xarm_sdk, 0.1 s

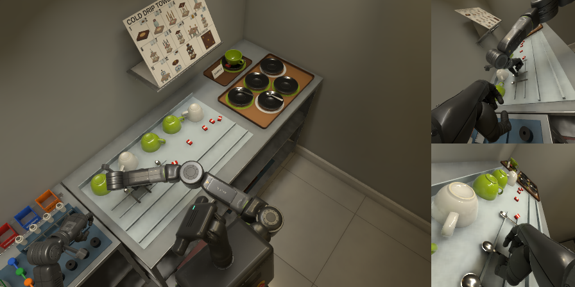R 608 -2 25, 0 0 -100, 13 -99 0, 8, tips 17 30 106, 18 64 108, 6 43 74, -10 40 66, -21 39 60. L 504 272 167, 11 -18 -98, -59 78 -21, 7, tips 17 -31 106, 18 -62 108, 6 -43 74, -10 -40 66, -22 -39 60. Base. Camera -108 196 1284, 43 -39 -81, -67 -75 0
right.set_servo_cartesian([608.3, -1.7, 25.3, 180.0, 0.2, 7.6])
right.set_gripper_position(74)
right.move_thumb(17.4, 30.3, 106.2)
right.move_index(18.0, 63.9, 107.7)
right.move_middle(6.4, 43.4, 74.1)
right.move_ring(-9.6, 40.1, 65.8)
right.move_little(-21.3, 39.0, 59.7)
left.set_servo_cartesian([504.0, 272.5, 167.2, -167.8, -1.2, -143.4])
left.set_gripper_position(59)
left.move_thumb(17.4, -31.1, 106.3)
left.move_index(18.1, -62.2, 108.3)
left.move_middle(5.8, -43.3, 73.9)
left.move_ring(-10.2, -40.1, 65.6)
left.move_little(-21.6, -39.3, 59.7)
base.move(0.0, 0.0, 0.0)

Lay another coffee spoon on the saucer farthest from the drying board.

right.set_servo_cartesian([608.5, -0.3, 13.2, 180.0, 0.0, 7.6])
right.set_gripper_position(34)
right.move_thumb(17.4, 34.3, 106.2)
right.move_index(18.0, 59.9, 107.7)
right.move_middle(6.3, 43.3, 73.6)
right.move_ring(-9.7, 40.2, 65.3)
right.move_little(-21.3, 39.3, 59.4)
left.set_servo_cartesian([503.6, 272.6, 167.3, -167.7, -1.2, -143.4])
left.set_gripper_position(62)
left.move_thumb(17.5, -30.8, 106.4)
left.move_index(18.0, -62.1, 108.2)
left.move_middle(5.7, -43.3, 74.1)
left.move_ring(-10.2, -40.1, 65.7)
left.move_little(-21.0, -39.1, 59.3)
